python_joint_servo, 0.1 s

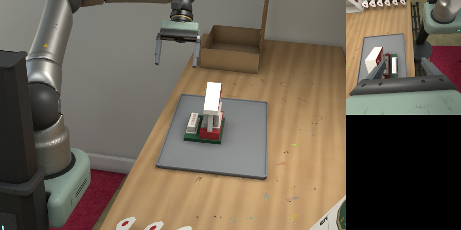R joints -16 61 -83 84 23 100 109, 408 -268 209, -64 -4 -77, -6 100 0, 100. Torso joints 503. Base. Camera -1031 -564 805, 87 18 -47, 22 -98 2
arm.servo_j([-0.277, 1.064, -1.446, 1.473, 0.399, 1.754, 1.899])
arm.gripper.move(0.100)
torso.move(0.503)
base.move(0.000, 0.000, 0.000)

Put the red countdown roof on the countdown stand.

arm.servo_j([-0.276, 1.065, -1.445, 1.470, 0.400, 1.755, 1.899])
arm.gripper.move(0.110)
